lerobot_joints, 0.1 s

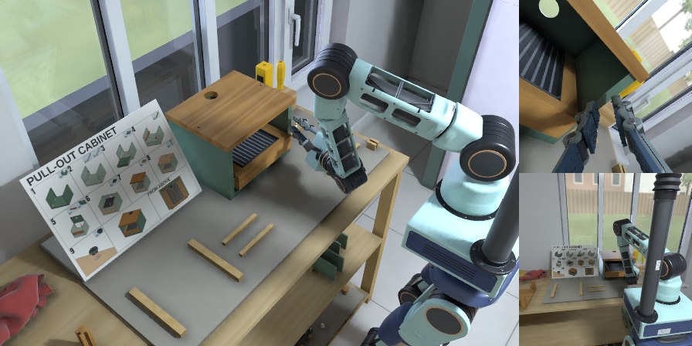R joints -22 66 -11 130 39 -90 -46, 568 -67 149, 91 -40 -9, -10 -44 89, 22. Torso joints 423. Base. Camera -154 956 1119, 47 -56 -68, -76 -64 0
{"j1.pos": -22.0, "j2.pos": 65.8, "j3.pos": -11.4, "j4.pos": 129.9, "j5.pos": 38.6, "j6.pos": -90.0, "j7.pos": -46.1, "grip.pos": 16, "t1.pos": 422.8, "forward.pos": 0.0, "left.pos": 0.0, "turn_left.pos": 0.0}

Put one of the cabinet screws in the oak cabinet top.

{"j1.pos": -15.2, "j2.pos": 55.6, "j3.pos": -10.7, "j4.pos": 133.9, "j5.pos": 28.5, "j6.pos": -75.8, "j7.pos": -42.0, "grip.pos": 16, "t1.pos": 422.4, "forward.pos": 0.0, "left.pos": 0.0, "turn_left.pos": 0.0}
